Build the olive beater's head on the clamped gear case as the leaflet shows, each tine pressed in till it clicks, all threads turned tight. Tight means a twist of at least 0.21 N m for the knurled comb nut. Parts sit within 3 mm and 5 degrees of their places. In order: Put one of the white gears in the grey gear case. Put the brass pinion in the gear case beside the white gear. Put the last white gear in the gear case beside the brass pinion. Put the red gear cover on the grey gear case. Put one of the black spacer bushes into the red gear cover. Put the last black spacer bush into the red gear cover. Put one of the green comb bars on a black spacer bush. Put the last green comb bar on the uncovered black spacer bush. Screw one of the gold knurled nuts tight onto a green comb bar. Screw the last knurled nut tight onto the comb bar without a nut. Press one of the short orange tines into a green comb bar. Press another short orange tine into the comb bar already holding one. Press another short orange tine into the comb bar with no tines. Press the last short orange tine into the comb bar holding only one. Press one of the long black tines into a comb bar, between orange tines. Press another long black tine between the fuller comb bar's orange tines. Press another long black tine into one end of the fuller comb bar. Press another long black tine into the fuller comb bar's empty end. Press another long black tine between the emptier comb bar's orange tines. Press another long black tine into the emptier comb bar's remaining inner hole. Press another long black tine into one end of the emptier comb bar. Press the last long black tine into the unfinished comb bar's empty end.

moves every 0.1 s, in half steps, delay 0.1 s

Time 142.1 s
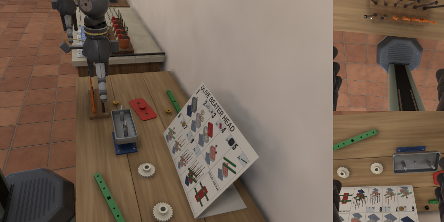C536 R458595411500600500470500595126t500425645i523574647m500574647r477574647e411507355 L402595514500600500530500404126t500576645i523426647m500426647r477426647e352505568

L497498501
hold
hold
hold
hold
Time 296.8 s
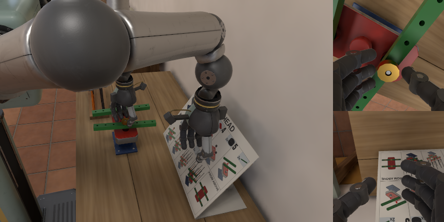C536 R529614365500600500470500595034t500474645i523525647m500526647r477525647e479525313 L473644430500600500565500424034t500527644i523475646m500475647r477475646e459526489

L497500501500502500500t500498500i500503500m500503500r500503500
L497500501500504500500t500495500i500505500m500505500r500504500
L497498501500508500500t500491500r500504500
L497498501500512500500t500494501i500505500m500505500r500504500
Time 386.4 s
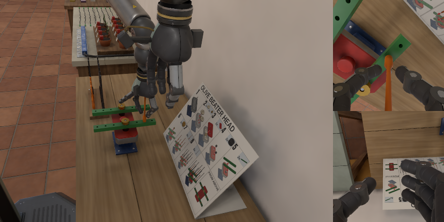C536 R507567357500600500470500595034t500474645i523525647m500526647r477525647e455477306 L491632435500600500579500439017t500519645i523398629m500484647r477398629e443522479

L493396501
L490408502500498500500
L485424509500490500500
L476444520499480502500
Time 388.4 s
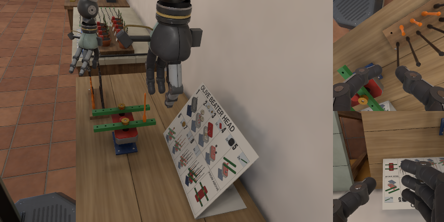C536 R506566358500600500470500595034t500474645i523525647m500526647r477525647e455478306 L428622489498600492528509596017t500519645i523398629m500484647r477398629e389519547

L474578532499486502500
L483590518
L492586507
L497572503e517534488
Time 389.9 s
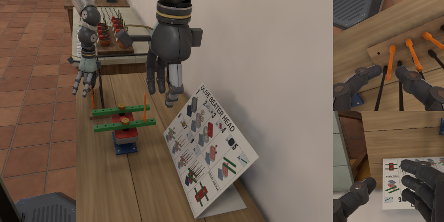C536 R506566358500600500470500595034t500474645i523525647m500526647r477525647e455478306 L425649494497600491521509597017t500519645i523398629m500484647r477398629e388532546

hold
L503500499t500496500m500504500
Lt500495500m500506500
L502500501t500495500
Lt500495500m500506500
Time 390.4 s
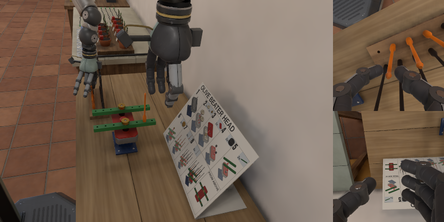C536 R506566358500600500470500595034t500474645i523525647m500526647r477525647e455478306 L426649494498600491521509597013t500516645i523398629m500486647r477398629e389532546

Lt500495500m500506500
L496496498t500495500m500506500
L496482498t500499500m500502499
L499464497t500497498i500501501m500506496
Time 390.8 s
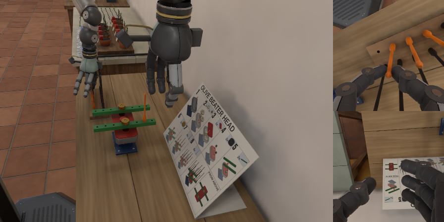C536 R506566358500600500470500595034t500474645i523525647m500526647r477525647e455478306 L426649494497600491521509597003t500512645i523398629m500491648r477398629e389532546

L500444485t500494497i500503503m500511494r500504503
L501432465t500492496i500506505m500512494r500508506
L502428439i500506505
L505432418i500506505r500506505e562478476
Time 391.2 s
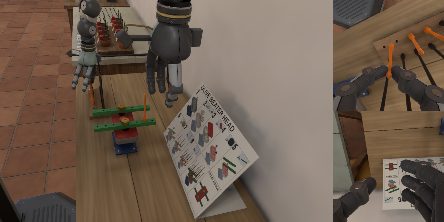C536 R506566358500600500470500595034t500474645i523525647m500526647r477525647e455477306 L426638490498600491522509597001t500512645i523400631m500493646r477401632e388528547

L510434408i500506505r500507505e578478465
L513438405i500507505e584480455
L520440408i500507504r500507504e586478447
L526438411i500507504r500507504
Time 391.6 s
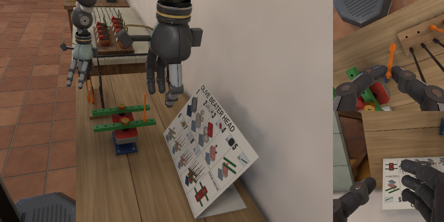C536 R506566358500600500470500595034t500474645i523525647m500526647r477525647e455477306 L428624472498600491522509597001t500511644i523407637m500493646r477409638e403523540

L535436415i500507504r500507504
L545436417i500507504r500507504e578442430
L555446419i500507504r500506503e572438425
L560456418i500507503r500505502e564458419
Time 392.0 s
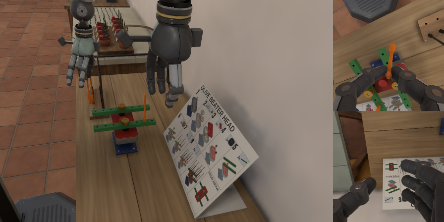C536 R506566358500600500470500595034t500474645i523525647m500526647r477525647e455477306 L436611453497600491522509597001t500511644i523415642m500493646r477417643e421515526

L559470415e556480416
L557482414e552472412
L550500424499498497500e542480418
L540514441e530500430
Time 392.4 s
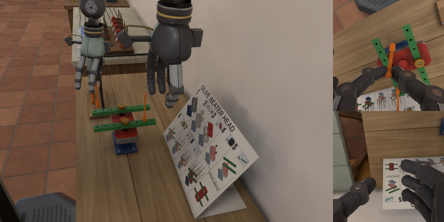C536 R506566357500600500470500595034t500474645i523525647m500526647r477525647e455477306 L449604434497600491522509597001t500511644i523422645m500493646r477422645e434507507

L524524463e519518454
L510526483
L502518496
hold
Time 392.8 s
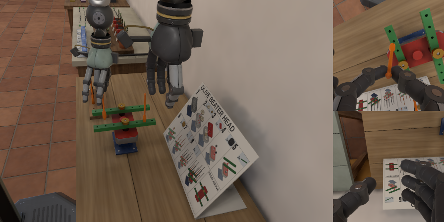C536 R506566357500600500470500595034t500474645i523525647m500526647r477525647e455477306 L456608424498600491521509597001t500511644i523422645m500493646r477422645e439508496

hold
hold
hold
hold
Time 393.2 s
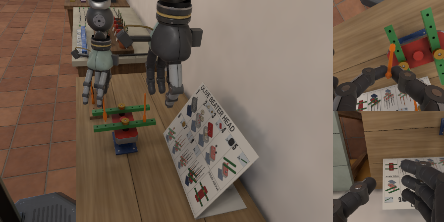C536 R506566358500600500470500595034t500474645i523525647m500526647r477525647e455477306 L456609424498600491521509597001t500511644i523422645m500493646r477422645e439509496

L497498503
hold
hold
hold
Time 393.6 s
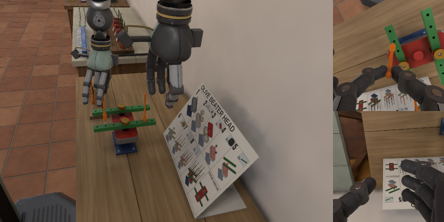C536 R506566357500600500470500595034t500474645i523525647m500526647r477525647e455477306 L456609424498600491521509597001t500511644i523422645m500493646r477422645e439509496

hold
L494508504
L493518506
L496520505
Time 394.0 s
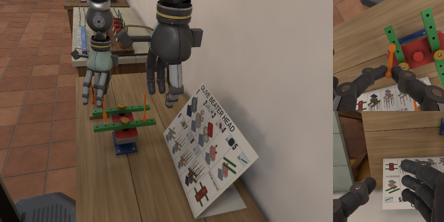C536 R506566357500600500470500595034t500474645i523525647m500526647r477525647e455477306 L455611425498600491521509597001t500511644i523422645m500493646r477422645e439510497

L497518503
L497516503
L497512503
L497510501
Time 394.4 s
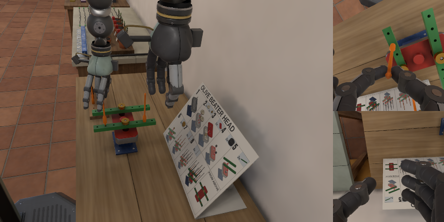C536 R506566357500600500470500595034t500474645i523525647m500526647r477525647e455477306 L455615425498600491521509597001t500511644i523422645m500493646r477422645e439513497

L496512500
hold
hold
L497498501
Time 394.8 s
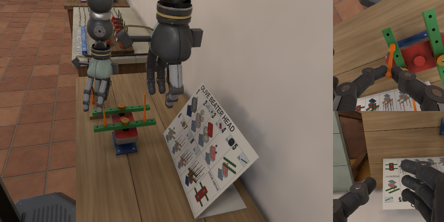C536 R506566357500600500470500595034t500474645i523525647m500526647r477525647e455477306 L455617425498600491521509597001t500511644i523422645m500493646r477422645e439514496

hold
Lt500495498m500508497r500501500
L497500501t500498499m500503499r500501500
L497502501t500501500m500499500r500499500
L497502501r500499500
L497506501t500501500m500499500
L497522501504500500500t500501500
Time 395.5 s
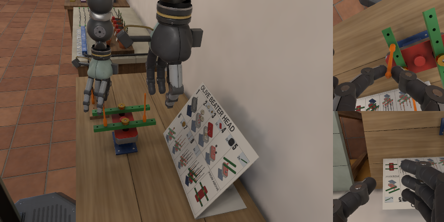C536 R506566357500600500470500595034t500474645i523525647m500526647r477525647e455477306 L455617425498600491521509597004t500512645i523422645m500491647r477421645e439515496

L497540501510502498500t500503500i500498499m500497500r500499499
L496558500511502496500t500507500i500491495m500493500r500491495
L496568498511500496500t500506500i500486493m500493500r500486492
L497560501508500497500t500504500i500482489r500486492e507534461
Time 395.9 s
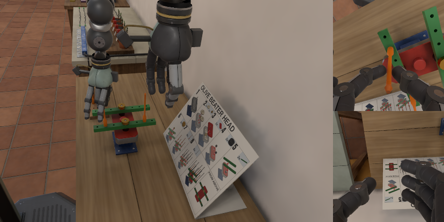C536 R506566357500600500470500595034t500474645i523525647m500526647r477525647e455477306 L455626425499600496522504598008t500515645i523420644m500488647r477420644e441519491

L497546501i500485491m500497500r500485490
L497530503501500498500i500489492r500488492
L495520502i500493494
L497516501r500495496
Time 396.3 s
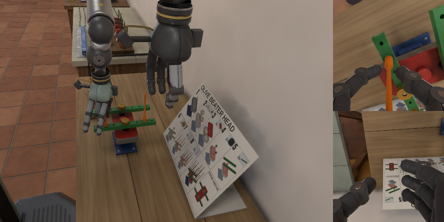C536 R506566357500600500470500595034t500474645i523525647m500526647r477525647e456477306 L455637425500600500522500598018t500518645i523401633m500483647r477402633e441526486

L497520501r500498498
L497522503i500498499
L498524504
L498524504
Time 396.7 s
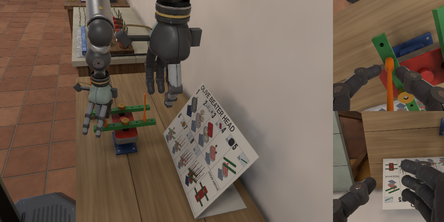C536 R505566357500600500470500595034t500474645i523525647m500526647r477525647e456477306 L455638424501600500522500598018t500518645i523397629m500483647r477398630e441527486

L497524505
hold
hold
L496500505m500501500
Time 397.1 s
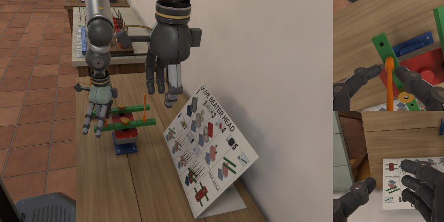C536 R506566357500600500470500595034t500474645i523525647m500526647r477525647e456477306 L455638424502600499522500598018t500518645i523397629m500483647r477398629e441527486

L496472505
L499434502e505456504
L497402501e505432509
L493398501
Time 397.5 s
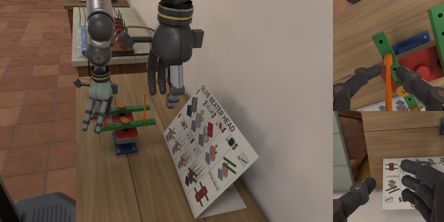C536 R507567357500600500470500595034t500474645i523525647m500526647r477525647e456477306 L456632424500600500522500598017t500518645i523397629m500484647r477398629e441523487

L494406504
L491428516
L482450534
L471470559499500502500
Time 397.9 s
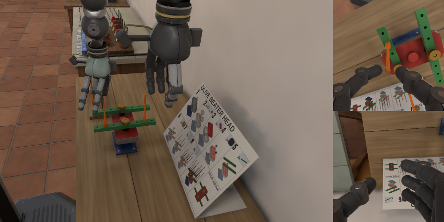C536 R506566357500600500470500595034t500474645i523525647m500526647r477525647e455477306 L454612426501600500522500598017t500518645i523397629m500484647r477398629e441510491

L460484583
L452494595497500501500e455490594
L449502597497500501500e446494598
L447508597497500501500e438502597
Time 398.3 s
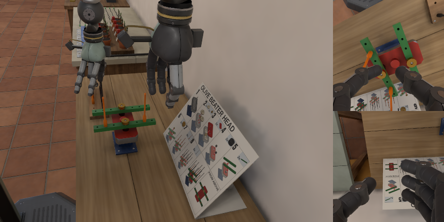C536 R506566357500600500470500595034t500474645i523525647m500526647r477525647e455477306 L447608442500600499522501598017t500518645i523397629m500484647r477398629e433506508

L446516598497500503500e428508594
L447524597e421516591
L450528594497500501500e416518582
L453530597497500501500e404518579
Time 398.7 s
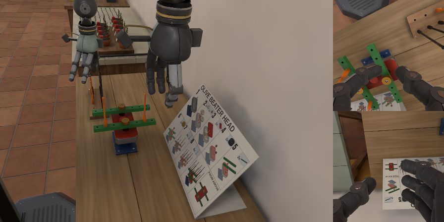C536 R506566357500600500470500595034t500474645i523525647m500526647r477525647e455477306 L436611463499600497522503598017t500518645i523397629m500484647r477398629e418508529

L458532600496500500500e397514571
L462532601
L469532600497500501500
Re504498506 L472542589e411536536
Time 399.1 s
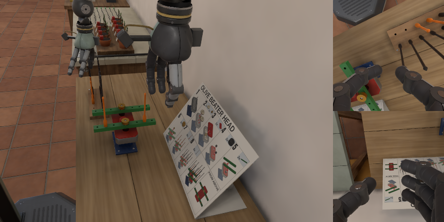C536 R506566358500600500470500595034t500474645i523525647m500526647r477525647e455477306 L428618485499600494522506597017t500518645i523397629m500484647r477398629e395511545

L479550574497500501500
L483570556
L489586539
L493586519
